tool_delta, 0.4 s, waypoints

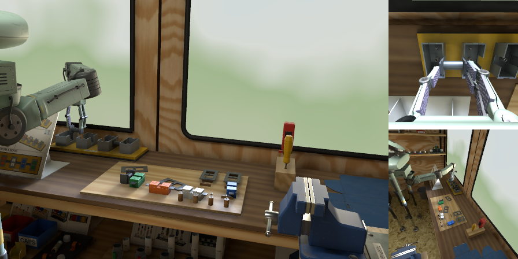R -523 410 1649, 0 100 0, 97 0 -24, 56. Base. Camera 529, 1 24 97, 100 -4 0

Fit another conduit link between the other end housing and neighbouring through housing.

R500501508500500500491 B500500500
